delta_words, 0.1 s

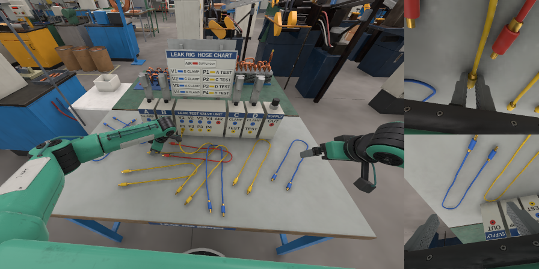R 410 413 307, 4 87 50, -100 0 7, 110. L -264 626 491, -50 87 -1, 0 -1 -100, 14. Base. Camera 1461, 0 71 70, 100 0 0

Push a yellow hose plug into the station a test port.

R right 0 L up 11 tipaway 0 close 14 B500500500
